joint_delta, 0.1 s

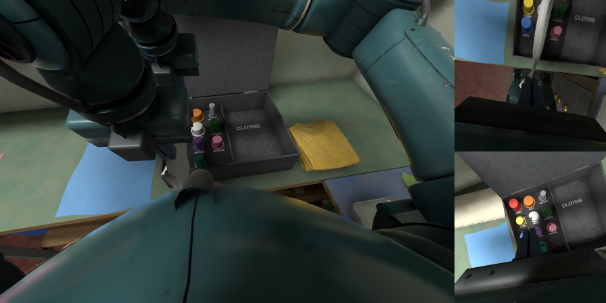R joints 101 6 -82 96 78 -99 -87, 446 52 236, 41 -3 -91, -7 -100 0, 2. L joints 112 28 -79 136 -72 94 -75, 268 66 239, 21 -1 -98, -8 -100 0, 2. Torso joints 365. Base. Head -8 55. Camera 101 -10 460, 57 -8 -82, -14 -99 0

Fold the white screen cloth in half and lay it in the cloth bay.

R500503500502499500499503 L500496499497499500500503 B500500500 E500500
